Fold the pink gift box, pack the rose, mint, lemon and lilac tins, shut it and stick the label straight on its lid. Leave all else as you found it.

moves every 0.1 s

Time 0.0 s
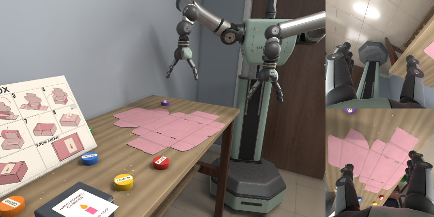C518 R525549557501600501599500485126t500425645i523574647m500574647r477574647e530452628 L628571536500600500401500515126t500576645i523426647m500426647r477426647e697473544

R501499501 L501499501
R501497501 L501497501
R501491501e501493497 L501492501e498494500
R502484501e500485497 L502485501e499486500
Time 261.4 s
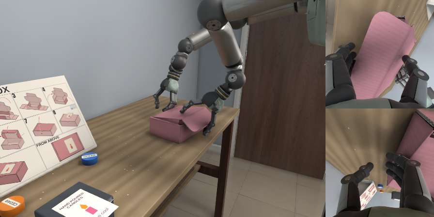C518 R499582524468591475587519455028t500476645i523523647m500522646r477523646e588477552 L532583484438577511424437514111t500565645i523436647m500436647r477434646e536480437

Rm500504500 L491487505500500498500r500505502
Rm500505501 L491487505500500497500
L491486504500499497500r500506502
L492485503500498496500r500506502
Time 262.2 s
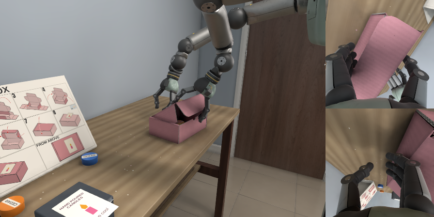C518 R499582524468591475587519455028t500476645i523523647m500522646r477523646e588477552 L526571487447584505416446508112t500565645i523436647m500436647r477436647e532467434

Rm500506501 L488496504500484493500e502486509
Rr500501500 L484500506500485491500r500506502e502491506
Rm500507502 L487502504501489492500
L493501501t500495502
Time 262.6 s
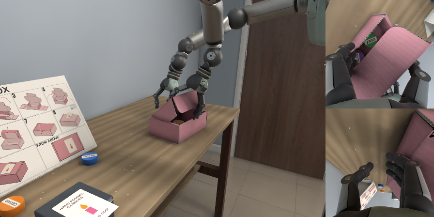C518 R499582524468591475587519455028t500476645i523523647m500522646r477522646e588477552 L521570489454589496412453493117t500570643i523436647m500436647r477435647e533462437

L498501498501497497500t500493503
L500501498t500491503r500507501
Lr500503501
Rm500505500 Lt500488503i500502500m500502500
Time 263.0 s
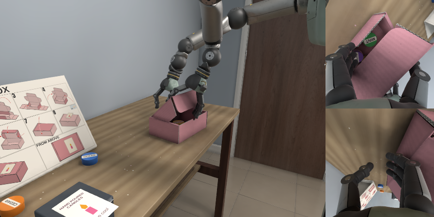C518 R499582524468591475587519455030t500476645i523523647m500524647r477523646e588477552 L520570489454589495412454491118t500571643i523436647m500436647r477437647e533463437

L498503497501498493500t500484504i500504501m500504501r500504501
L496506496502499487500t500482504i500505501m500505501r500506501
L495509495503500483500t500484504
L497509494503499481500t500489502i500502500m500502500r500507501
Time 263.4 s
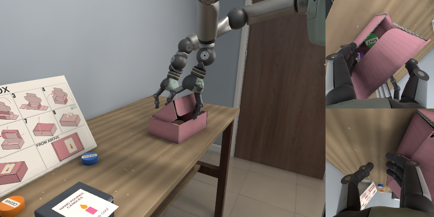C518 R499582524468591475587519455029t500476645i523523647m500523647r477523646e588477552 L519571488463593496408462492109t500567644i523439648m500439648r477435647e531463432

L501509494503499482500t500492502i500499500m500499500r500505501
L501507495503499484500t500498501
L502504497502499489500m500498499r500503501
L501502498t500499500i500499499
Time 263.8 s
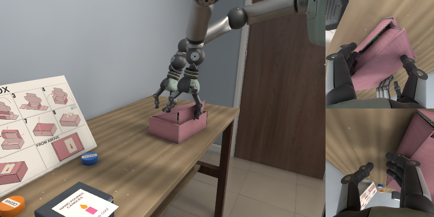C518 R499582524468591475587519455030t500476645i523523647m500523647r477523646e588477552 L520574486483599498402483492104t500561646i523439648m500439648r477435647e528464426

L501504498501499495500t500501501i500498500m500498500r500502501
L503505499502499493500t500507501i500493500m500493500r500497501
L504505499502498492500t500510501i500490500m500490500r500496501
Rm500505501 L503505499502498492500t500512499i500490499m500490499r500496500
